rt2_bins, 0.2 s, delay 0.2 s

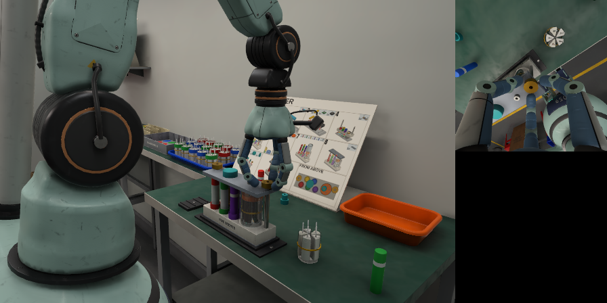R 291 -31 143, 0 0 -100, -94 -34 -1, 33, tips 0 -24 146, 21 13 146, -22 12 146. Base. Camera -169 -441 360, 63 73 -25, 76 -65 0

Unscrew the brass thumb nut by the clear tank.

0 128 128 128 128 128 128 195 128 128 128 128 128 128 128 128 128 128 128 128
